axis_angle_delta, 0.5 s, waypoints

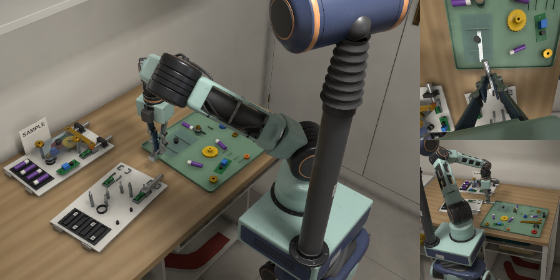R 515 31 81, 0 0 -100, -98 -21 0, 15. Base. Camera -357 794 1068, 50 -58 -64, -75 -66 0

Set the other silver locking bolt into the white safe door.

position: 5.9 9.8 -1.1; rotation: 0.05 -0.06 -1.00 4.8; gripper: 0.8
base: 0.0 0.0 0.0
